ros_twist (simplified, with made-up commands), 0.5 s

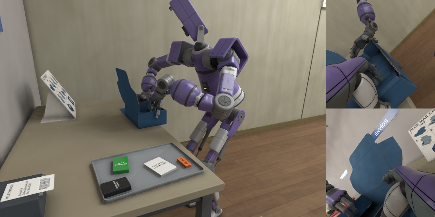R 394 -196 879, 18 97 -18, 94 -12 31, 96, tips 15 -19 118, 21 110 121, 5 113 121, -9 113 119. L 431 11 858, 20 -4 -98, 21 98 0, 47, tips 15 -15 124, 23 -79 126, 6 -76 125, -10 -40 65. Base. Camera 1020 979 1230, -53 -80 -29, -83 56 -1

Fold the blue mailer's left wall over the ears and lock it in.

right_twist: {linear: {x: 0.000, y: 0.000, z: 0.000}, angular: {x: 0.00, y: 0.00, z: 0.00}}
right_gripper: {position: 0.096}
right_thumb: {thumb_x: -0.001, thumb_y: -0.006, thumb_z: -0.001}
right_index: {index_x: 0.000, index_y: 0.002, index_z: 0.001}
right_middle: {middle_x: 0.000, middle_y: 0.000, middle_z: 0.000}
right_ring: {ring_x: 0.000, ring_y: -0.004, ring_z: 0.002}
left_twist: {linear: {x: 0.011, y: 0.007, z: -0.008}, angular: {x: 0.00, y: 0.00, z: 0.11}}
left_gripper: {position: 0.000}
left_thumb: {thumb_x: 0.003, thumb_y: -0.058, thumb_z: -0.017}
left_index: {index_x: -0.002, index_y: 0.038, index_z: -0.007}
left_middle: {middle_x: 0.000, middle_y: 0.036, middle_z: -0.008}
left_ring: {ring_x: 0.000, ring_y: 0.000, ring_z: -0.010}
cmd_vel: {linear: {x: 0.000, y: 0.000}, angular: {z: 0.000}}
